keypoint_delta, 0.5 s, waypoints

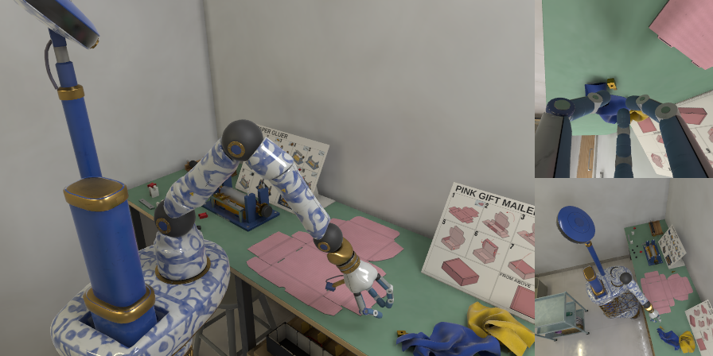R 259 835 948, 57 82 -8, 60 -35 72, 18, tips 0 -28 146, 10 6 147, -10 5 146. Base. Camera 915, -2 43 90, 100 6 0

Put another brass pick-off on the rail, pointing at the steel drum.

R506511481513492504511489492t500501500m501500500
